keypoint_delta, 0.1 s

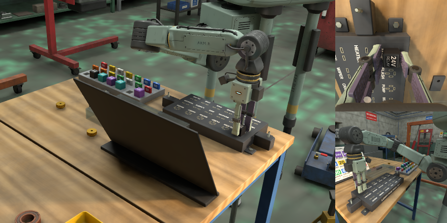R 242 565 1002, 0 100 -1, -63 -1 -78, 33. Base. Camera 1487, 3 47 88, 100 -5 0

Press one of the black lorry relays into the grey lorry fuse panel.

R500501500504499505496499495 B500500500
